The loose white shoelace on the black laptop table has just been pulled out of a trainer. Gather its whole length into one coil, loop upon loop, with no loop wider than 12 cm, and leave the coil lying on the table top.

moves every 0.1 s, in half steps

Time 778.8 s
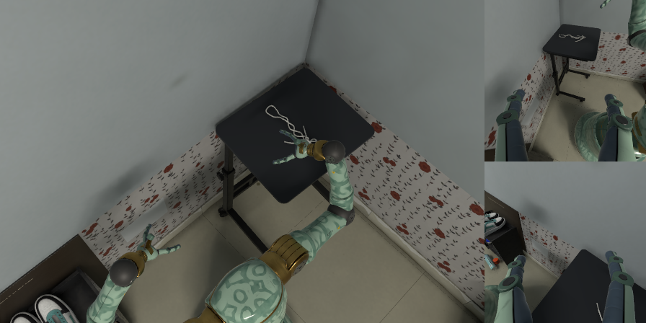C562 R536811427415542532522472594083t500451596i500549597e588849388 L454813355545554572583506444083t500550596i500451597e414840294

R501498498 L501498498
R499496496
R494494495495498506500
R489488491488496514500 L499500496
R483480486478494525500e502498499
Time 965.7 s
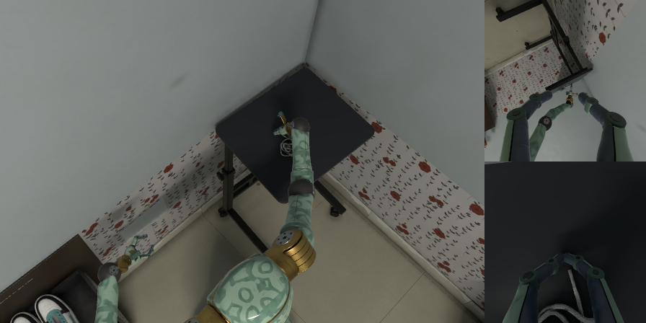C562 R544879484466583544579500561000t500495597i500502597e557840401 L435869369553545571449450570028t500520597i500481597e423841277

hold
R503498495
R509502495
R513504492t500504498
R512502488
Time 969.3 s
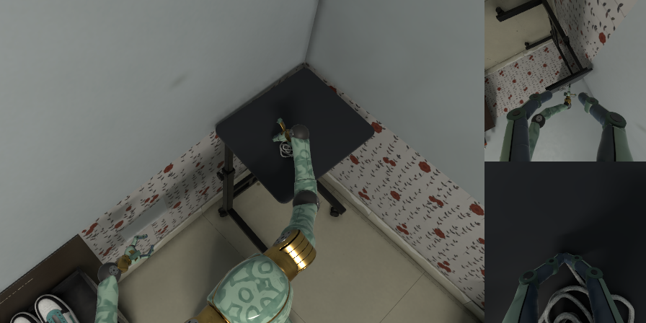C562 R543880477466583544579500561000t500495596i500501597e561848395 L435869369553545571449450570028t500520597i500481597e423841277

R495488507t500503498i500495496
R497472505i500495497
R498454500i500495497
R500438498t500503498
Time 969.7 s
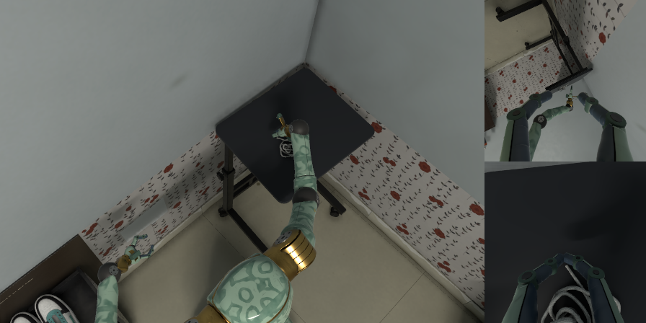C562 R542873478466583544579500561000t500494596i500502597e561846397 L435869369553545571449450570028t500520597i500481597e423841277

R500430498i500495497
R500430498
R500438498
R501462496
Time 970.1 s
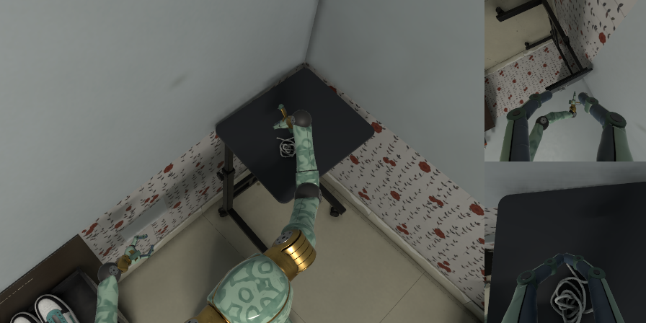C562 R542859478466583544579500561000t500494595i500502596e562842399 L435869369553545571449450570028t500520597i500481597e423841277

hold
Rt500503499
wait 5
R499498496
hold
hold
hold
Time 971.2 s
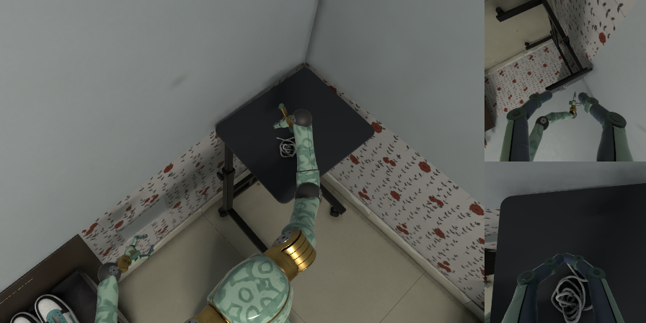C562 R542859478466583544579500561000t500494596i500502596e562842399 L435869369553545571449450570028t500520597i500481597e423841277

R510498484
R522496469500502500500i500496498
R533496451500506500500
R541496437498508498500t500502499
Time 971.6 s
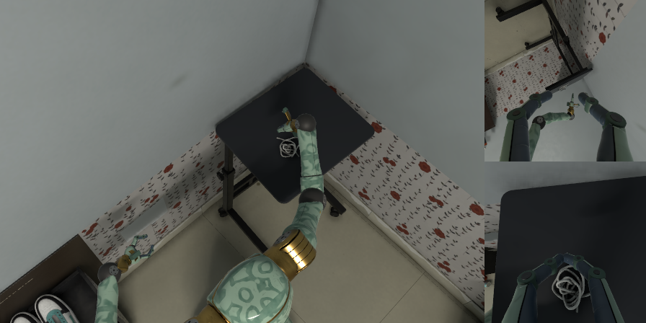C562 R546859472467583545580500560000t500494596i500502596e567846394 L435869369553545571449450570028t500520597i500481597e423841277

R548494430498508498500
R550494428498508498500
R548496430498508498500
R545496435498508498500
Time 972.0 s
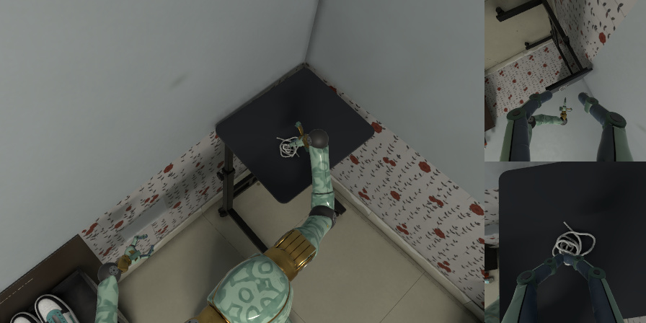C562 R557858457470584545584500555000t500494596i500502596e574853383 L435869369553545571449450570028t500520597i500481597e423841277

R537496446498506498500
R525498462500504500500
R513498480500502500500i500495498
Rt500503499
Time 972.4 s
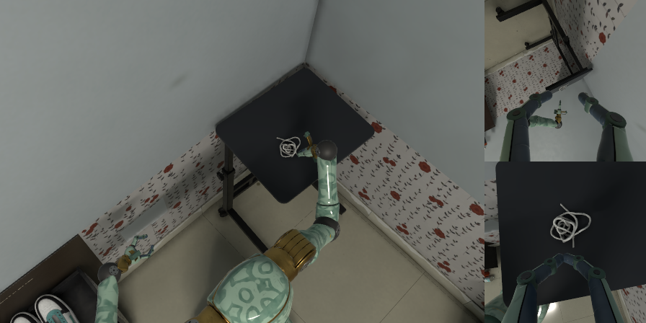C562 R563858449472585546586500552000t500494596i500502596e577856377 L435869369553545571449450570028t500520597i500481597e423841277

hold
hold
hold
R494492487502502502500t500502499i500496498 Lt500505500i500494500
R486484476507502503500t500492503i500508503 Lt500517500i500482500
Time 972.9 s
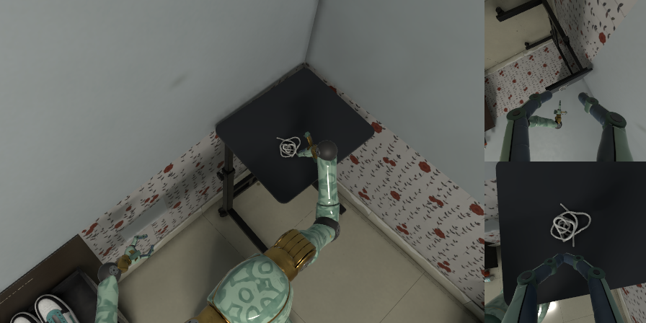C562 R562857448472584546586500551000t500494596i500502596e577856376 L435869369553545571449450570030t500520597i500480597e423841277

R481480468509502505500t500470504i500532505 Lt500526500i500471500
R481476464509504505500t500459501i500547501e499514480 Lt500525500
R478474463509506505500t500466498i500542497e509508476 Li500484499
R478476463509504507500t500479496i500525495e513504476 Lt500506499
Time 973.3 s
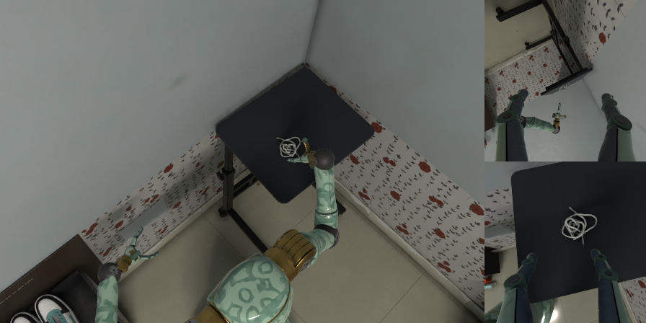C562 R558852441471580552587499549073t500457599i500541601e577859372 L435869369553545571449450570083t500549597i500453597e423841277

R481480466509502507500t500492497e505506481
R486482474507502503500t500497499
R492488485502502502500i500501499
hold
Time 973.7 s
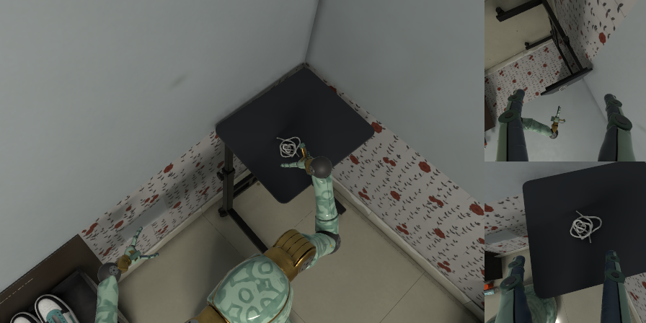C562 R554849436470577557588500547083t500449596i500550597e577861369 L435869369553545571449450570083t500549597i500450597e423841277

Rt500501500i500499499
hold
hold
hold
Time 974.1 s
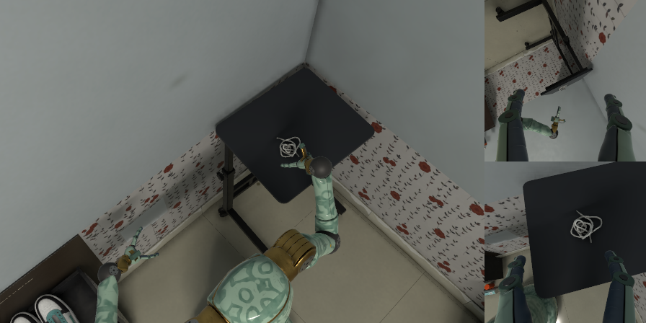C562 R554849436470577556588500547083t500450596i500548597e577861369 L435869369553545571449450570083t500549597i500450597e423841277

Ri500501500 L500498498
hold
hold
hold
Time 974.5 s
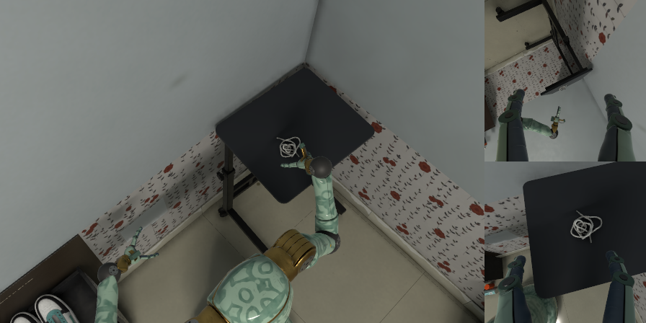C562 R554849436470577556588500547083t500450596i500550597e577861369 L434869369553545571449450570083t500549597i500450597e423841277

hold
hold
hold
hold
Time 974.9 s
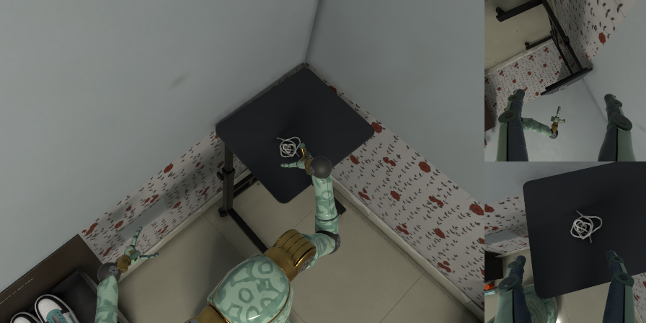C562 R554849436470577556588500547083t500450596i500550597e577861369 L434869369553545571449450570083t500549597i500450597e423841277

done
